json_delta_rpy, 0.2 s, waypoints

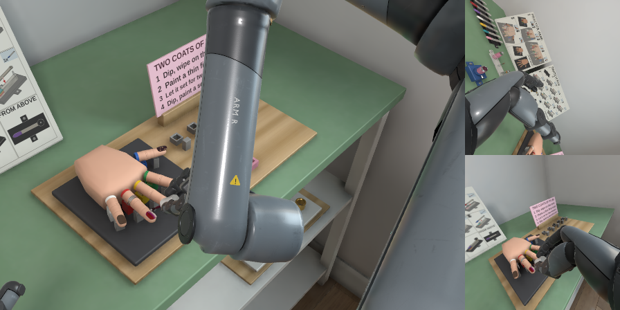R 424 -156 103, 69 15 -71, 24 -97 3, 8, tips 17 34 124, 24 58 125, 6 59 125, -14 43 56. L 441 168 267, 48 -86 15, -86 -43 28, 96, tips 17 13 122, 29 -106 123, 6 -107 125, -18 -107 121. Base. Camera 133 280 702, 31 -65 -69, -87 -49 8

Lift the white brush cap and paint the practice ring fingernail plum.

{"right": {"position": {"x": 0.5, "y": 1.3, "z": -3.4}, "grip": 0.00, "thumb": {"thumb_x": 1.6, "thumb_y": 14.9, "thumb_z": -4.9}, "index": {"index_x": -1.0, "index_y": -7.5, "index_z": -2.8}, "middle": {"middle_x": 0.0, "middle_y": -7.2, "middle_z": -3.1}, "ring": {"ring_x": 0.0, "ring_y": 0.0, "ring_z": -0.1}}, "left": {"position": {"x": -0.1, "y": -0.1, "z": 0.1}}}
